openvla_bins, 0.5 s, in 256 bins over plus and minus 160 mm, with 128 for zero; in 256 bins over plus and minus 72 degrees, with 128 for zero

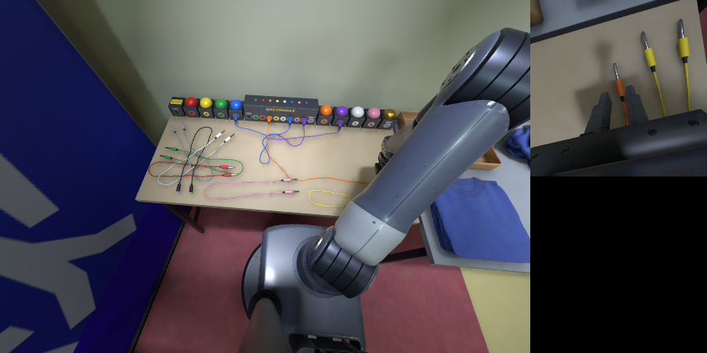R 464 10 757, 35 44 83, -2 89 -46, 24. Base. Head 5 62. Camera 729, 0 -47 -88

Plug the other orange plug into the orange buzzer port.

132 142 156 128 130 132 56 128 128 128 128 128
